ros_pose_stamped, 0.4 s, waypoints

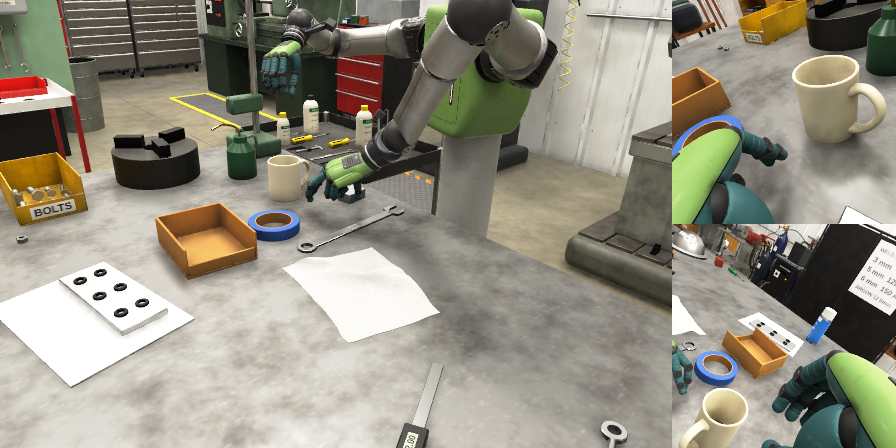R 477 -119 1136, 8 37 -93, 70 64 32, 25, tips 15 27 124, 21 66 125, 4 67 126, -13 67 121, -28 70 110. L 430 110 936, 3 -42 -91, -99 13 -10, 96, tips 15 10 124, 23 -101 126, 6 -104 126, -10 -39 69, -21 -37 64. Camera 799 1168 1398, -30 -85 -43, -94 33 1
right_pose: {position: {x: 0.4769, y: -0.1188, z: 1.1357}, orientation: {x: -0.379, y: -0.905, z: -0.189, w: 0.033}}
right_gripper: {position: 0.0246}
right_thumb: {thumb_x: 0.0152, thumb_y: 0.0270, thumb_z: 0.1241}
right_index: {index_x: 0.0210, index_y: 0.0663, index_z: 0.1251}
right_middle: {middle_x: 0.0041, middle_y: 0.0669, middle_z: 0.1256}
right_ring: {ring_x: -0.0125, ring_y: 0.0670, ring_z: 0.1215}
right_little: {little_x: -0.0276, little_y: 0.0695, little_z: 0.1096}
left_pose: {position: {x: 0.4302, y: 0.1099, z: 0.9363}, orientation: {x: 0.635, y: -0.742, z: 0.173, w: 0.127}}
left_gripper: {position: 0.0960}
left_thumb: {thumb_x: 0.0154, thumb_y: 0.0098, thumb_z: 0.1235}
left_index: {index_x: 0.0234, index_y: -0.1006, index_z: 0.1260}
left_middle: {middle_x: 0.0059, middle_y: -0.1040, middle_z: 0.1258}
left_ring: {ring_x: -0.0097, ring_y: -0.0389, ring_z: 0.0694}
left_little: {little_x: -0.0207, little_y: -0.0373, little_z: 0.0636}

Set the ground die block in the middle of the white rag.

right_thumb: {thumb_x: 0.0152, thumb_y: 0.0270, thumb_z: 0.1242}
right_middle: {middle_x: 0.0040, middle_y: 0.0667, middle_z: 0.1264}
right_ring: {ring_x: -0.0125, ring_y: 0.0669, ring_z: 0.1213}
right_little: {little_x: -0.0276, little_y: 0.0697, little_z: 0.1096}
left_pose: {position: {x: 0.4241, y: 0.1059, z: 0.9513}, orientation: {x: 0.604, y: -0.769, z: 0.168, w: 0.124}}
left_gripper: {position: 0.0806}
left_thumb: {thumb_x: 0.0152, thumb_y: -0.0031, thumb_z: 0.1238}
left_index: {index_x: 0.0239, index_y: -0.0944, index_z: 0.1251}
left_middle: {middle_x: 0.0060, middle_y: -0.0957, middle_z: 0.1252}
left_ring: {ring_x: -0.0095, ring_y: -0.0406, ring_z: 0.0659}
left_little: {little_x: -0.0216, little_y: -0.0388, little_z: 0.0598}
